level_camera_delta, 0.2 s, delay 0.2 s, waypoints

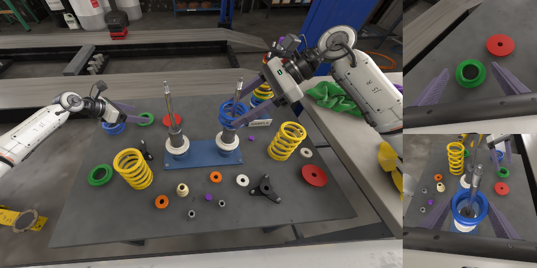R 94 335 343, -71 70 -5, -6 0 100, 82. L -273 505 503, 47 71 53, 75 0 -66, 100. Base. Head -3 52. Camera 1281, 0 79 61, 100 0 0

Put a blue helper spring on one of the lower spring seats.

R500513500500500500491 L500500500 B500500500 E498499
